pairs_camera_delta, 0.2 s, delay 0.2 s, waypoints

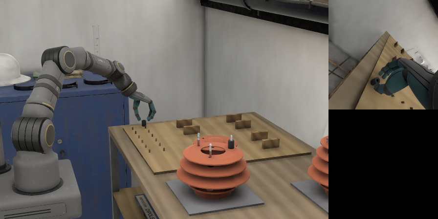R -78 31 1968, 1 96 28, 99 -4 10, 23, tips 13 21 104, 20 57 105, 5 57 105. Base. Camera 628, -1 -96 -28

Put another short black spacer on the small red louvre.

position x=+0 y=+12 z=+2 rotation rx=+0.4 ry=+0.4 rz=+0.1 grip=-4 thumb thumb_x=+0 thumb_y=+3 thumb_z=+0 index index_x=+0 index_y=-1 index_z=-1 middle middle_x=+0 middle_y=+0 middle_z=+0 | base forward=+0 left=-1 turn_left=+0.0
